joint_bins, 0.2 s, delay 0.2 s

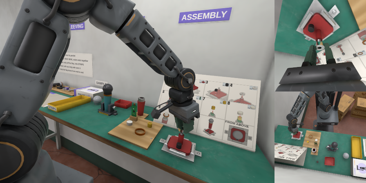R joints 46 16 109 1 36 -1, 396 -342 93, 24 -23 -94, 71 71 0, 27. Torso joints 377. Base. Camera -63 -305 319, 92 31 -25, 34 -94 7

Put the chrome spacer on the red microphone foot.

128 129 129 128 126 128 59 128 128 128 128
